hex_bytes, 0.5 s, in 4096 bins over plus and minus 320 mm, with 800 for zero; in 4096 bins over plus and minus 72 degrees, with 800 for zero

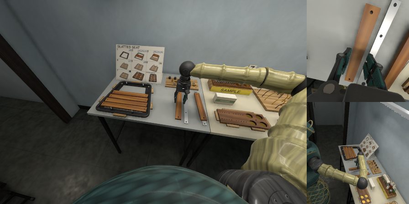R 186 538 564, 0 100 0, 98 0 -19, 46. Base. Head -18 45. Camera 593, 0 71 71, 100 0 0

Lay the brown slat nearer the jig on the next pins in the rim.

8037FA86080080080095C7FF8007FF800800
